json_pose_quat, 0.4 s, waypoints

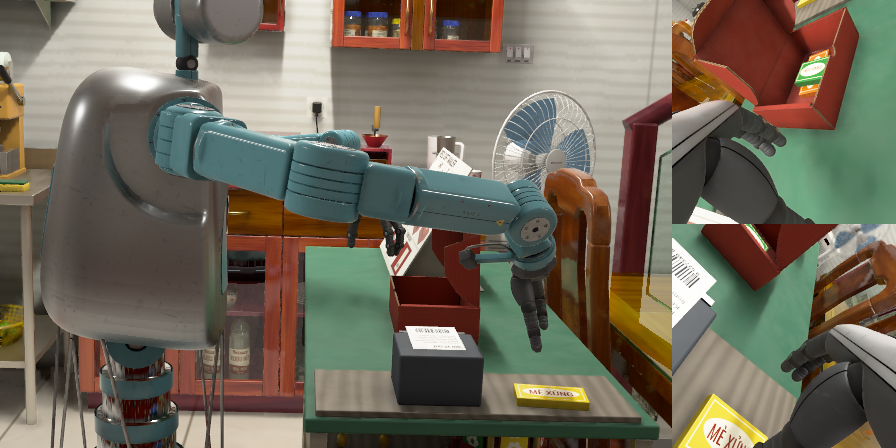R 568 -389 108, 21 -8 -97, 40 92 1, 87, tips 15 -4 125, 21 97 126, 4 98 125. L 473 213 108, 0 0 -100, -63 78 0, 90, tips 15 6 124, 21 -100 125, 4 -99 125. Base. Camera -10 -1625 510, 21 96 -19, 98 -21 4
{"right": {"position": [0.568, -0.389, 0.108], "rotation": [0.113, 0.203, 0.972, -0.019], "gripper": 0.087, "thumb": [0.015, -0.004, 0.125], "index": [0.021, 0.097, 0.126], "middle": [0.004, 0.098, 0.125]}, "left": {"position": [0.473, 0.213, 0.108], "rotation": [0.002, -0.332, 0.943, 0.000], "gripper": 0.090, "thumb": [0.015, 0.006, 0.124], "index": [0.021, -0.100, 0.125], "middle": [0.004, -0.099, 0.125]}, "base": [0.000, 0.000, 0.000]}

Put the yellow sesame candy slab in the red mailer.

{"right": {"position": [0.586, -0.415, 0.088], "rotation": [0.120, 0.151, 0.981, -0.019]}, "left": {"gripper": 0.091, "middle": [0.004, -0.100, 0.125]}}
